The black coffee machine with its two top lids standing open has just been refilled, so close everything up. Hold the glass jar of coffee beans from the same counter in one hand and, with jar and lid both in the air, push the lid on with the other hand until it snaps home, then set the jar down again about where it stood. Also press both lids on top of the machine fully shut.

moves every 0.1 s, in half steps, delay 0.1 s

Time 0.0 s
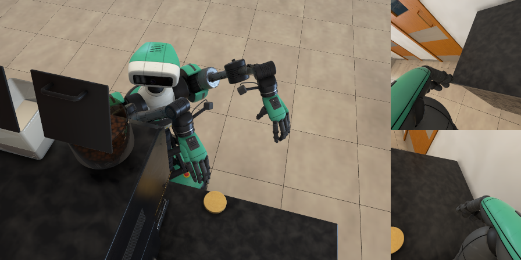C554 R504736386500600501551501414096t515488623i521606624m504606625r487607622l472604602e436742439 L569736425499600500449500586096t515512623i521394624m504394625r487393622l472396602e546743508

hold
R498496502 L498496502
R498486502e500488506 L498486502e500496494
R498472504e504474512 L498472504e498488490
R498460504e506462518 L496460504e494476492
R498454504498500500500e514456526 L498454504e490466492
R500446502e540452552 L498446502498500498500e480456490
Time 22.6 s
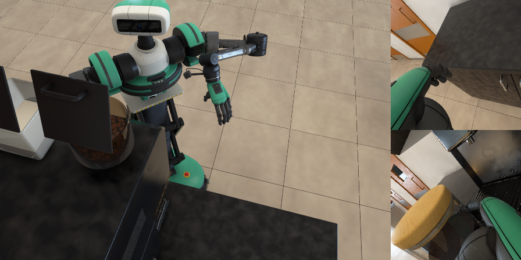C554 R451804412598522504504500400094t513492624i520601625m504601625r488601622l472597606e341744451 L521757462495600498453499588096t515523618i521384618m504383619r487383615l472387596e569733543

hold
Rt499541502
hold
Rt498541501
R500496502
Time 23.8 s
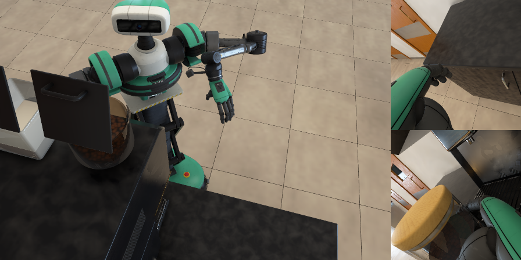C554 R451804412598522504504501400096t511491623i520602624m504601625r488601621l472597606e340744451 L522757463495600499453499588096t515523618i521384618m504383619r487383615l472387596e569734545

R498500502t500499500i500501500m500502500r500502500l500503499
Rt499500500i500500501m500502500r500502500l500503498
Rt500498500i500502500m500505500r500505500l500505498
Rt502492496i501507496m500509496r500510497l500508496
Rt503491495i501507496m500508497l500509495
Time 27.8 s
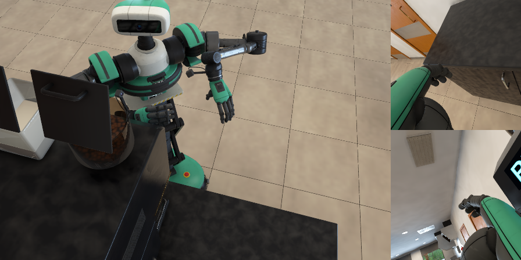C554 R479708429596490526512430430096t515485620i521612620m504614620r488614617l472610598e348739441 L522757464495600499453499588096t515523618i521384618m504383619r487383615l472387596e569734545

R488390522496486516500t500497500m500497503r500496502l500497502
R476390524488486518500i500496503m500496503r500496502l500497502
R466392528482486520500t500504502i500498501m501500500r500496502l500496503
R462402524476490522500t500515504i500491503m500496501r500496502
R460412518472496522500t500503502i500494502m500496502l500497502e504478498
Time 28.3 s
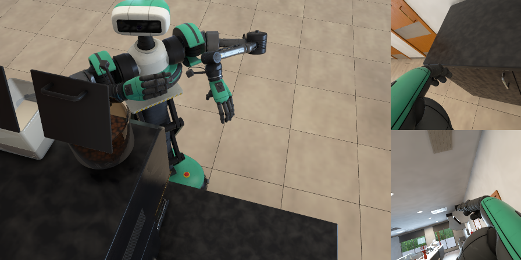C554 R474681436592509538532427439096t515485621i521608623m504611623r488608621l472606601e347732442 L522757463495600499453499588096t515523618i521384618m504383619r487383615l472387596e569734545

R462424508472504522500t500501501i500498501r500496501l500497502
R464434496474510522500t500498500i500501500m500496502r500496500
R468436488474516520500t500503501m500495500r500496500
R472440480476522520500t500504501i500498500m500495500r500497500l500498501
R476442472482528518500t500504501i500499500m501500500l500498501
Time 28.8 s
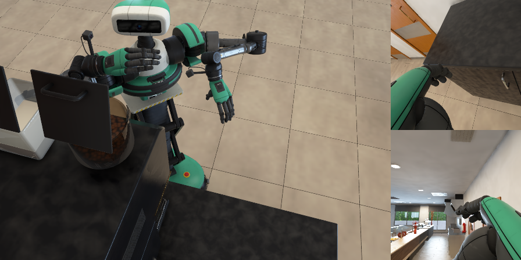C554 R465663435590536526544422455096t515490624i521601626m504603625r488602622l472603603e350725441 L522757464495600499453499588096t515523618i521384618m504383619r487383615l472387596e569734545

R480446466484532516500t500513503i500495501m500497501r500498500l500498501
R484450464486534514500t500501500i500500499m500499500r500499500l500503498
R488452462488536512500t500504501i500499500l500500501
R490454460490536510500t500511501i500495501m500497500l500499501
R490456460490536508500t500497499i500501500m500499500l500502499
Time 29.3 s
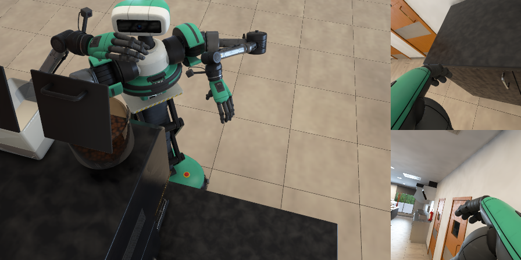C554 R460650425586550495542423452087t515498626i521598626m504601625r488600622l472602603e356714439 L522757464496600499453499588096t515523618i521384618m504383619r487383615l472387596e569734545

R492458462490538508500t500501500i500498500m500499500l500499500e520454508
R494458462490538508500t500491498i500504499l500498501e522454510
R494458462488538508500e524456510
R496462460490536508500
R496462460490536508500
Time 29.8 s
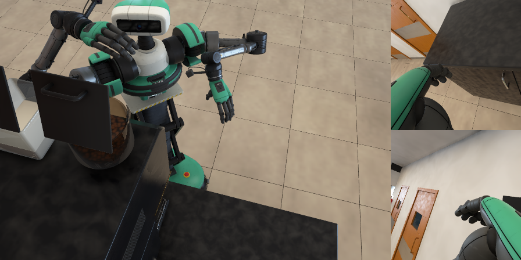C554 R457639413575554463531421447089t515495625i521599626m504599625r488600622l472600605e362703441 L522757464496600499453499588096t515523618i521384618m504383619r487383615l472387596e569734545

R498464458490538506500
R498464458488538506500
R498466460490538506500
R498466460490538508500
R498466460490536508500
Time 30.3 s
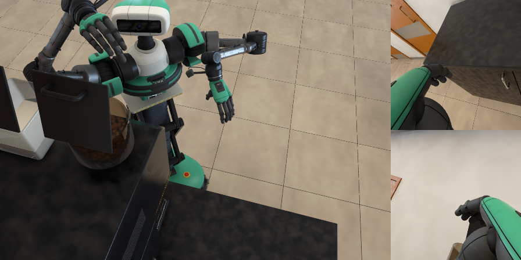C554 R455630402555555436517418445090t515494624i521599626m504599625r488600622l472599605e371692443 L522757464496600499453499588096t515523618i521384618m504383619r487383615l472387596e569734545

R498466460488536506500
R498468458488538506500
R498468458488538506500
R500470458488536506500
R498470460488536506500
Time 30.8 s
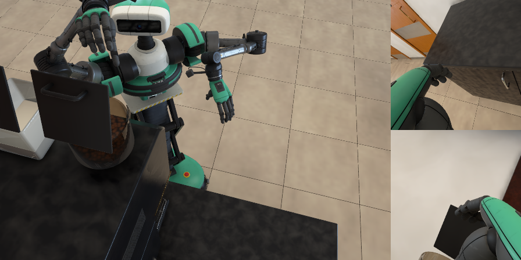C554 R453621390527550418505414449090t515494624i521599626m504599625r488600622l472599605e382684447 L522757464496600499453499588096t515523618i521384618m504383619r487383615l472387596e569734545

R496472460486536506500
R496472462486536508500
R496474460486536508500
R496476460486536506500
R496478462484534506500
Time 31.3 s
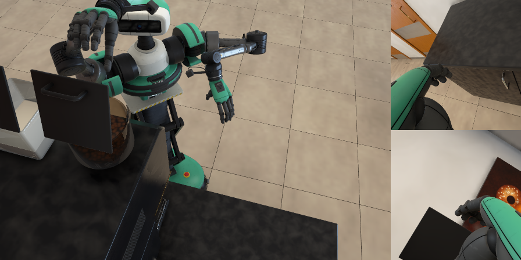C554 R450613379495541409495409459090t515494624i521599626m504599625r488600622l472599605e395678450 L522757464496600499453499588096t515523618i521384618m504383619r487383615l472387596e569734545

R496482470486528506500
R496486478490522504500
R496490486494514502500
hold
hold
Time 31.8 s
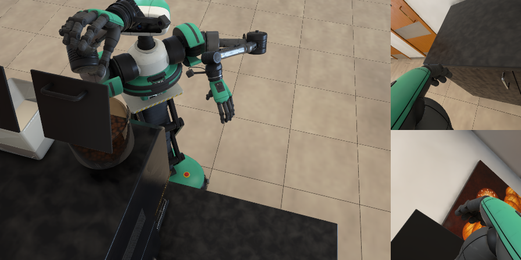C554 R448609373475533409492406468090t515494624i521599626m504599625r488600622l472599605e408677452 L522757463495600499453499588096t515523618i521384618m504383619r487383615l472387596e569734545

hold
hold
hold
hold
R502502498
hold
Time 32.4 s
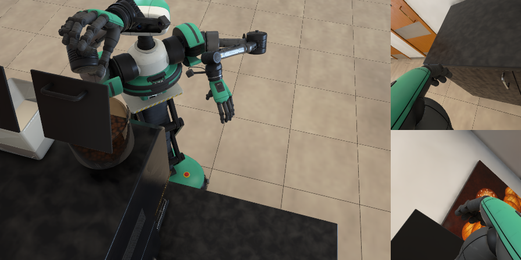C554 R448609373475533409492405469090t515494624i521599626m504599625r488600622l472599605e408677452 L522757464495600499453499588096t515523618i521384618m504383619r487383615l472387596e569734545

R500500498
hold
hold
R498502476
R496506448
R494510430500498500500
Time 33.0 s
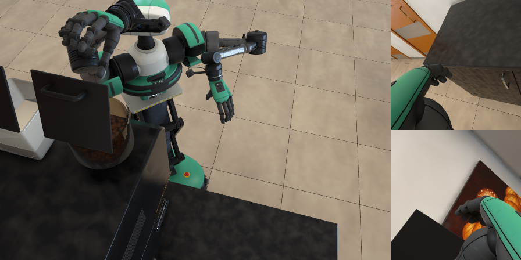C554 R448609371475533409491405468090t515494624i521599626m504599625r488600622l472599605e409677452 L522757464495600499453499588096t515523618i521384618m504383619r487383615l472387596e569734545

R494514428e532510494
R494522446504500500500e516508494
R496530474508500498500e494504490
R502530506512500496500
R504528528516500496500
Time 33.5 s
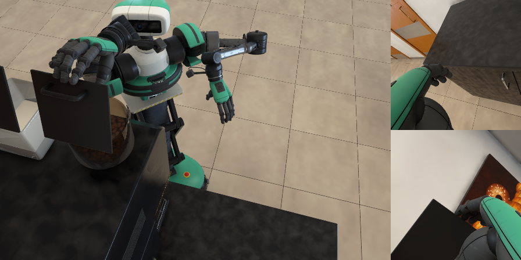C554 R447615356476536410491407465090t515494624i521599626m504599625r488600622l472599605e414680449 L522757463495600499453499588096t515523618i521384618m504383619r487383615l472387596e569733545

R508528542520500494500
R510532544526500494500i500496501
R510538546530500492500i500494501
R514540550528500494500i500498500
R512548550520500496500
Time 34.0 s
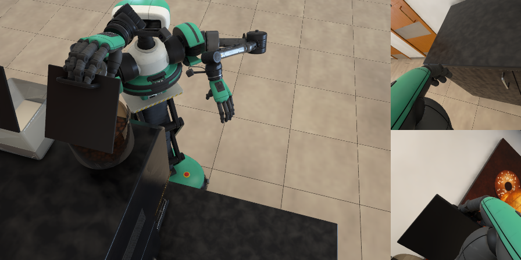C554 R450623367479553418487415449090t515494624i521599626m504599625r488600622l472599605e410678451 L522757464495600499453499588096t515523618i521384618m504383619r487383615l472387596e569734545

R512554550i500501500
R508560544500500500500i500501500
R504562534496500500500
R504558522492500502500
R504550512492500502500
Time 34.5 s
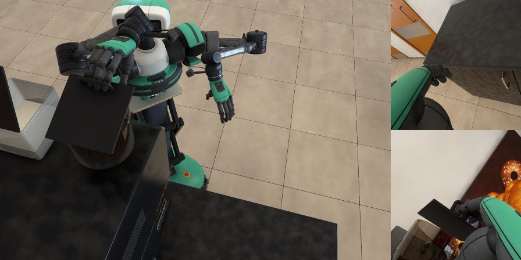C554 R453638379480558421485419444090t515494624i521599625m504599625r488600622l472599605e397679449 L522757464495600499453499588096t515523618i521384618m504383619r487383615l472387596e569734545

R504538506
R502528504
R502520506500500500500
R502520508
R502522508
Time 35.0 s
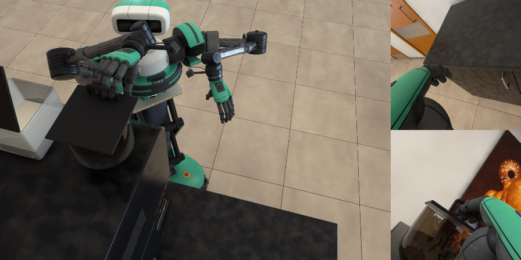C554 R453647382479554419486416447090t515494624i521599625m504599625r488600622l472599605e391681447 L522757464495600499453499588096t515523618i521384618m504383619r487383615l472387596e569734545

R502522506
R500514504
Ri500497501
Rm500495500r500498500
Ri500494502m500493501r500497500
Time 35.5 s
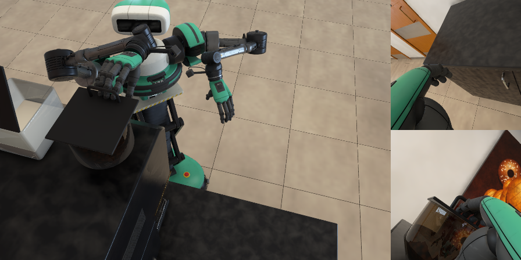C554 R454651383479554418486416448094t515494624i521604624m504604625r488602621l472599605e389682446 L522757464495600499453499588096t515523618i521384618m504383619r487383615l472387596e569734545

R502502504i500493502r499496500
R506490522i500492502m500492501
R504476540i499491502m499491501r500496501
R480458542498500502500m499492500r500498501
R448446528492502502500i500498500m500498500r500501500
R420442508490502502500i500503499m500503500
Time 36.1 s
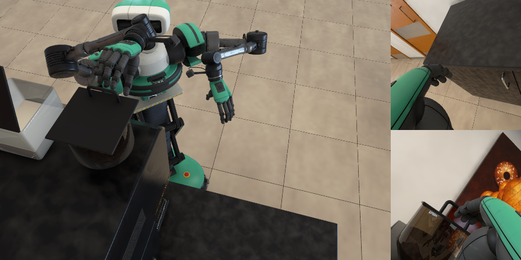C554 R452645390478553418487415449085t515494624i521595627m503595625r487598622l472599605e390680449 L523757464495600499453499588096t515523618i521384618m504383619r487383615l472387596e569734545

R406444495490500502500i500504499m500504500
R402444487490500502500m500503500
R406446487488500504500i500502500m500502500
R410444489488500504500e456526494 L502500500
R410444493488500504500e460526492
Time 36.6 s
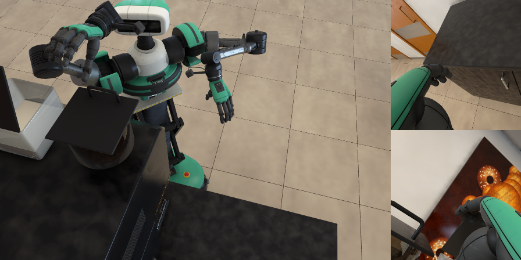C554 R427630388477544413489410457090t515494624i521599626m504599626r487600621l472599605e376682452 L522757463496600499453499588096t515523618i521384618m504383619r487383615l472387596e569734545

R410446491488502502500e464522496
R410446489488502502500e470522494
R414454477490500502500e478522490
R420462460492500502500
R440476444494500502500
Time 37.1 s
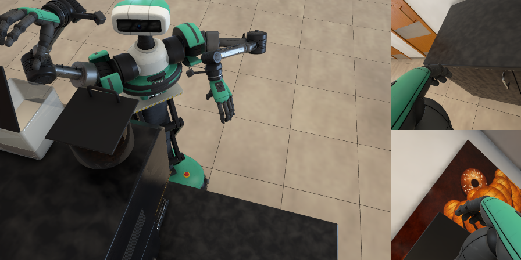C554 R404616384476536410491407465090t515494624i521600626m504599626r487600621l472599605e367688450 L522757464495600499453499588096t515523618i521384618m504383619r487383615l472387596e569734545

R462494432
R480512434500500500500
R490524450504500498500
R496530482508500498500
R502532512514500496500
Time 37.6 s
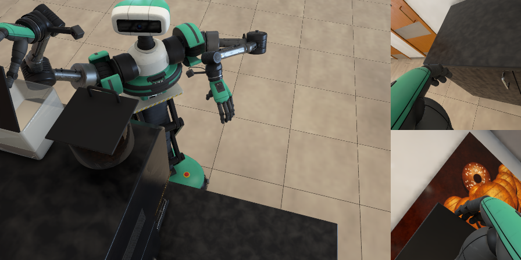C554 R396617369476537410491407465090t515494624i521600626m504599626r487600621l472599605e366692447 L522757463495600499453499588096t515523618i521384618m504383619r487383615l472387596e569734545

R508532536518500494500
R510534544524502494500i500495501
R512538544530502494500i500493502
R514540546532500492500
R514546552524500494500i500499500
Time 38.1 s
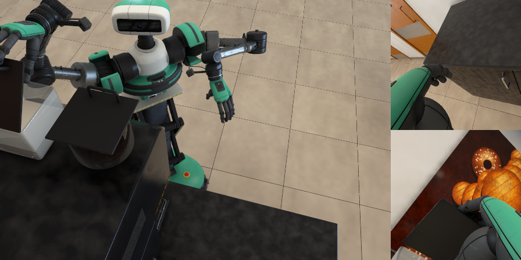C554 R399626380478554419486416448090t515494624i521599626m504599626r487600621l472599605e365691448 L522757464495600499453499588096t515523618i521384618m504383619r487383615l472387596e569734545

R514552554514500496500i500501500
R512560550504500500500
R508562540498500502500e468540488
R504560528494500502500e470544486
R504554516492500502500
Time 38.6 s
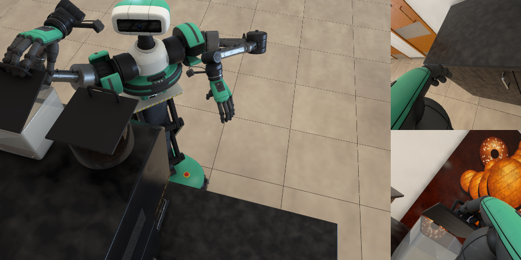C554 R402641393478559422485419443090t515494624i521599626m504599626r487600621l472599605e360696448 L522757464495600499453499588096t515523618i521384618m504383619r487383615l472387596e569734545

R504542510494500502500m501500499
R504530506
R502522506500500500500
R502520508m500501500
R502522508
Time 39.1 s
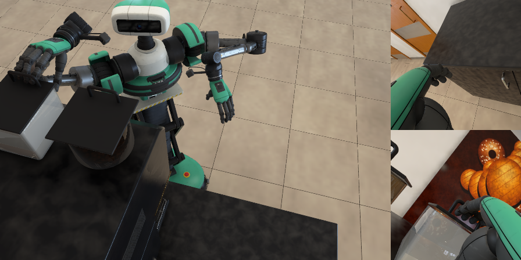C554 R403651395478555419486416447090t515494624i521599626m505599625r487600621l472599605e355703447 L522757464495600499453499588096t515523618i521384618m504383619r487383615l472387596e569734545

R502522508
R502516506
Ri500495501
Ri500492501m500493501r501496501
Ri500491502m500491502
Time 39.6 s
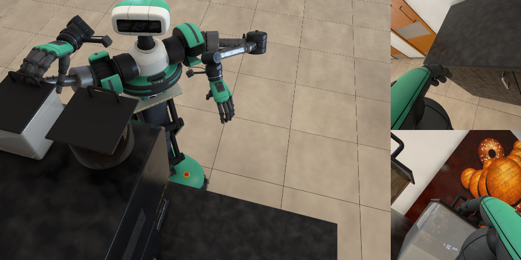C554 R403654397478554419486416447096t515494624i521606624m504606624r487603621l472599605e353705447 L522757463495600499453499588096t515523618i521384618m504383619r487383615l472387596e569734545

Ri500490502m499490502r501495502
Ri500489502m499489502r500494502
Ri500488502m499488501r500493502
Ri500487502m500487501
R504500514i500487503m500487501r501493501
R510488538i499487503m500486501r501493501
R518486568494500502500i499487503m500486501
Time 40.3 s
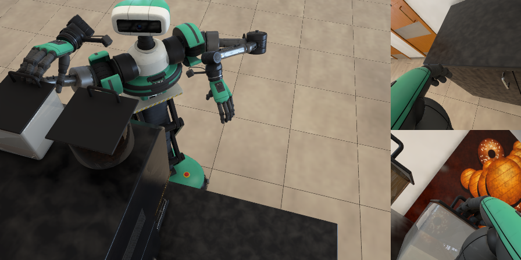C554 R403653397478554419486416448093t515494624i521602624m504603625r487601622l472599605e354704447 L522757463495600499453499588096t515523618i521384618m504383619r487383615l472387596e569734545

R525496592484500504500i499489502
R527506604474500506500i500503500m500503500r499503499
R527516604468500508500i501508499m500508500r499504499e490492516
R523520590470498508500i501509498m500508499e484490526
R516516566476498506500i500505499m500505499r500502500e482488530
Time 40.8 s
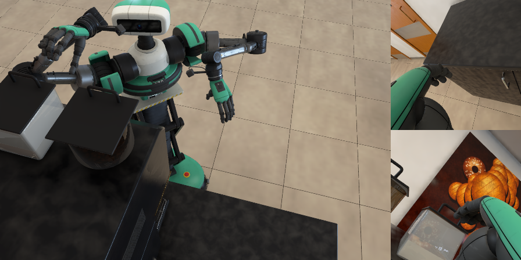C554 R409653420476538411490408463085t515494624i521594627m504594626r487598622l472599605e354701450 L522757464495600499453499588096t515523618i521384618m504383619r487383615l472387596e569734545

R508510538486500504500e488492522
R504504516494500502500
hold
hold
hold
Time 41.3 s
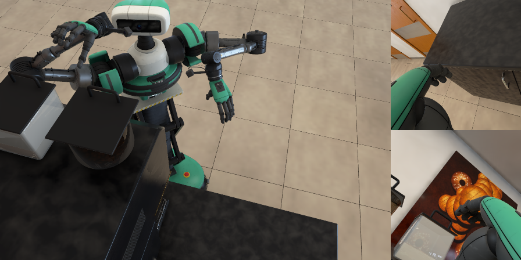C554 R412655429475526407494403475090t515494624i521600625m504599625r487600622l472599605e351700454 L522757464495600499453499588096t515523618i521384618m504383619r487383615l472387596e569734545

hold
E500503
E500521
E500550
E500577
E500588
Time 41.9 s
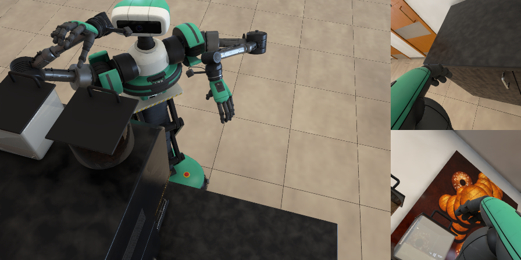C554 R412655429476526407494404474090t515494624i521600625m504599625r487600622l472599605e351700454 L522757464495600499453499588096t515523618i521384618m504383619r487383615l472387596e569734545

E500575
hold
hold
hold
hold
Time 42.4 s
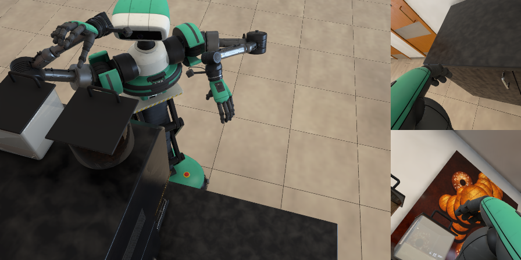C554 R412655429476526407494404474090t515494624i521600625m504599625r487600622l472599605e351700454 L522757464495600499453499588096t515523618i521384618m504383619r487383615l472387596e569734545

hold
hold
hold
hold
hold
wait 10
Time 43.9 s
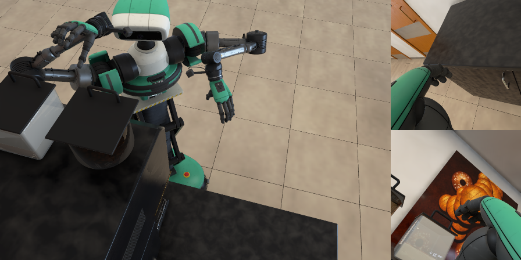C554 R412655429476526407494404474090t515494624i521600625m504599625r487600622l472599605e351700454 L522757464495600499453499588096t515523618i521384618m504383619r487383615l472387596e569734545

done
